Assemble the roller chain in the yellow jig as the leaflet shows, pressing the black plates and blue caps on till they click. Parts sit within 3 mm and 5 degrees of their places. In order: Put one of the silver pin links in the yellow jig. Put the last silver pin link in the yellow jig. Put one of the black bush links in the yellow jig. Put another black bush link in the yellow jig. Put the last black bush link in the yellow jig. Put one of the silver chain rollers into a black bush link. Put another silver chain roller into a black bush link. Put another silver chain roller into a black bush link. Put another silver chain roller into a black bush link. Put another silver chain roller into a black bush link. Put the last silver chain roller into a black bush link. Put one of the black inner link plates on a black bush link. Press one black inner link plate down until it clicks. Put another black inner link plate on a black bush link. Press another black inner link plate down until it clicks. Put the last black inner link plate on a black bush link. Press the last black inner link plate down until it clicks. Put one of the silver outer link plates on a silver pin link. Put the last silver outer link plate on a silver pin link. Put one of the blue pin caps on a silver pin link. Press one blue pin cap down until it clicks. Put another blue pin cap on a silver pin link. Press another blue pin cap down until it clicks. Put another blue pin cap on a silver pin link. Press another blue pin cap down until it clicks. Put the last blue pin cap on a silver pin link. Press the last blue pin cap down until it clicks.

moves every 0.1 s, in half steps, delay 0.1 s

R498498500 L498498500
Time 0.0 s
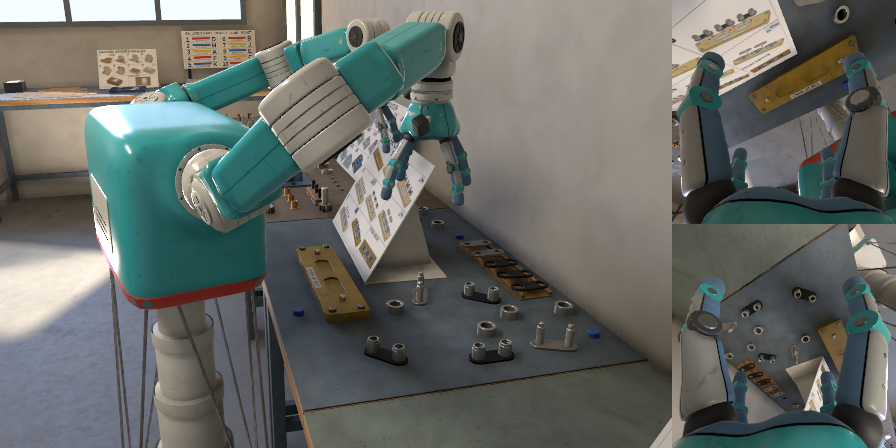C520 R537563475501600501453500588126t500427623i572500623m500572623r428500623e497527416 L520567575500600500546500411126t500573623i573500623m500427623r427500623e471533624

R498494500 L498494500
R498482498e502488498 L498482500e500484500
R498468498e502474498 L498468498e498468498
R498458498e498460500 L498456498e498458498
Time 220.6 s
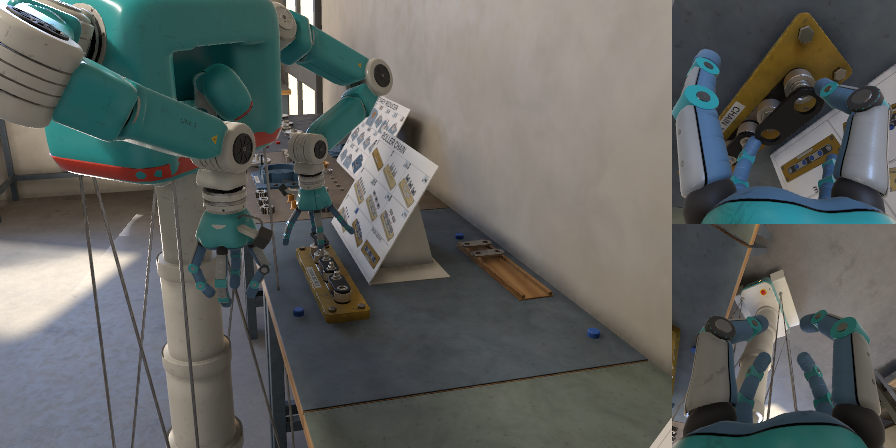C520 R465596456500600500400500505045t500471623i529500623m500529623r471500623e427512403 L493628591509600502483500598077t500545623i575500622m500455623r418500619e524545645

Le453528532
hold
hold
hold
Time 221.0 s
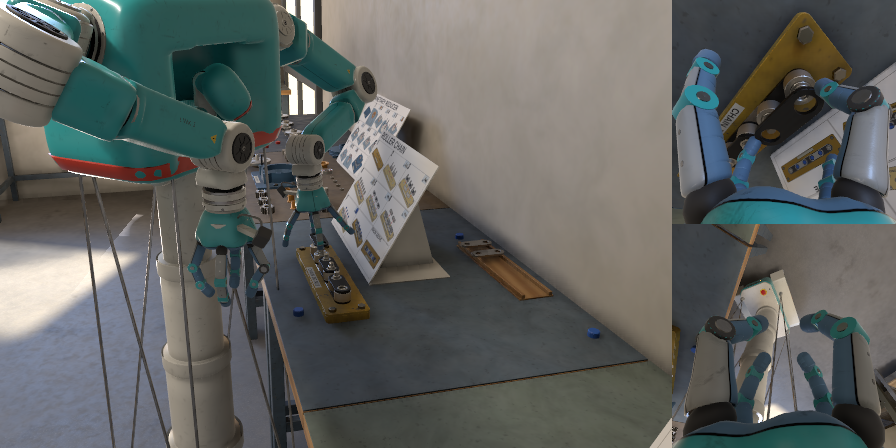C520 R465596456500600500400500505045t500471623i529500623m500529623r471500623e427512403 L493629591512599503483499599077t500545623i575500622m500455623r418500619e515550651

L499500502498500506500
L499502504497500509500
L501506503497500509500
L500510500499500508500
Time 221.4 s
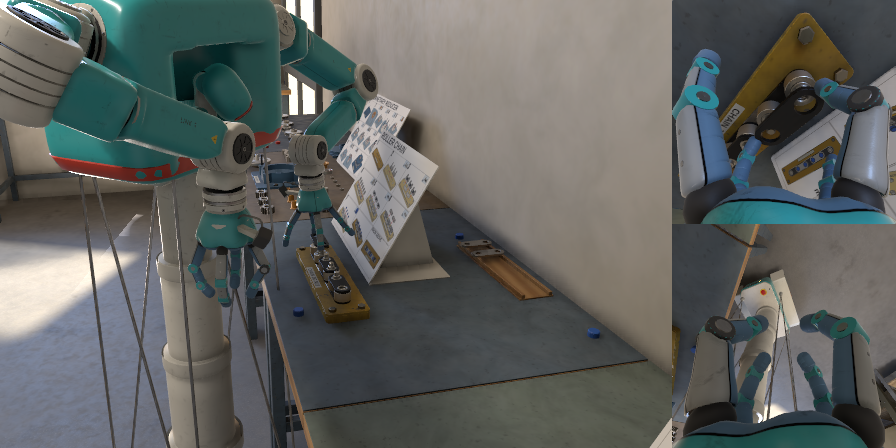C520 R465596456500600500400500505045t500471623i529500623m500529623r471500623e427512403 L493629591508600502483500599077t500545623i575500622m500455623r418500619e516548652

L500510500
L500508500499500502500
L501506503
L501504503
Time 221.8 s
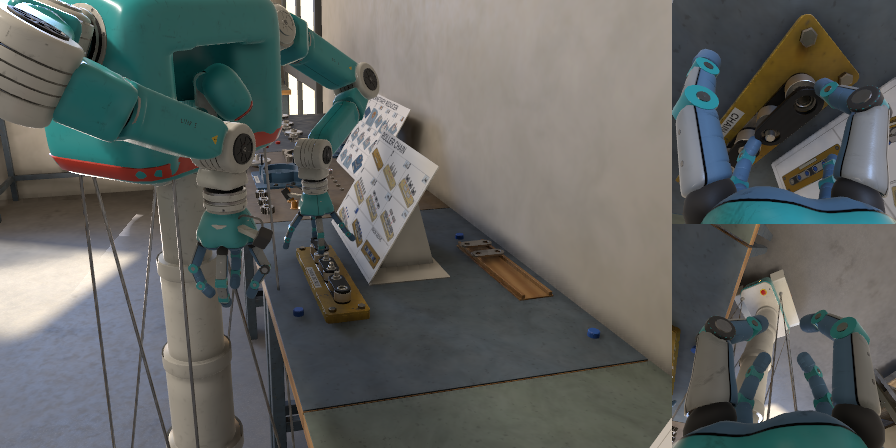C520 R465596456500600500400500505045t500471623i529500623m500529623r471500623e427512403 L493632591504600501484500599077t500545623i575500622m500455623r418500619e516548651

hold
L498500499
L496500499
L494498500
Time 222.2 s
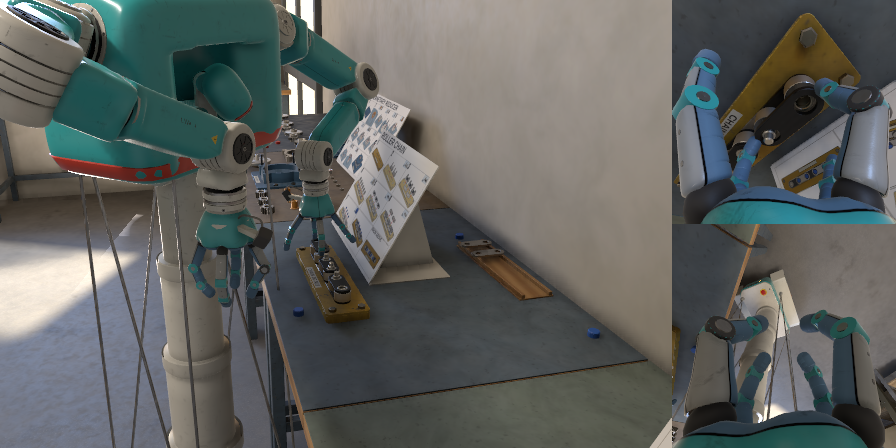C520 R465596456500600500400500505045t500471623i529500623m500529623r471500623e427512403 L494633592504600501483500599077t500545623i575500622m500455623r417500619e516548651

L494498500501500498500
L494498500501500496500
L496498499502500494500
L500498500500500494500
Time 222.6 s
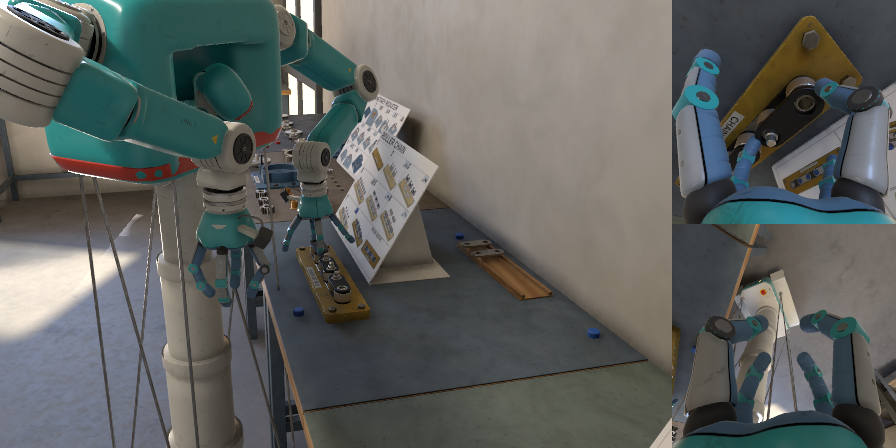C520 R465596456500600500400500505045t500471623i529500623m500529623r471500623e427512403 L493633591505600502483499599077t500545623i575500622m500455623r417500619e516550651

L502500501
L504500501501500498500
hold
hold
